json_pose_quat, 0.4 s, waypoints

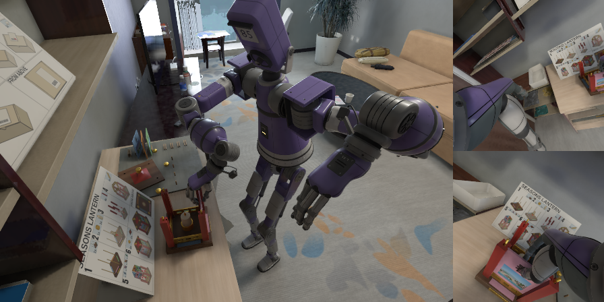R 435 127 181, 8 2 -100, 96 -26 7, 13, tips 15 33 124, 23 61 125, 6 61 125, -10 40 66. L 300 500 463, 0 0 -100, -100 0 0, 96, tips 15 12 123, 21 -106 124, 4 -106 125, -13 -107 122. Base. Camera 626 695 893, -37 -68 -63, -86 51 -4
{"right": {"position": [0.435, 0.127, 0.181], "rotation": [0.017, 0.792, 0.609, 0.039], "gripper": 0.013, "thumb": [0.015, 0.033, 0.124], "index": [0.023, 0.061, 0.125], "middle": [0.006, 0.061, 0.125], "ring": [-0.010, 0.040, 0.066]}, "left": {"position": [0.300, 0.500, 0.463], "rotation": [0.002, -0.707, 0.707, 0.000], "gripper": 0.096, "thumb": [0.015, 0.012, 0.123], "index": [0.021, -0.106, 0.124], "middle": [0.004, -0.106, 0.125], "ring": [-0.013, -0.107, 0.122]}, "base": [0.000, 0.000, 0.000]}

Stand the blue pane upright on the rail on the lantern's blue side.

{"right": {"position": [0.439, 0.099, 0.236], "rotation": [0.017, 0.795, 0.606, 0.040], "gripper": 0.014}}
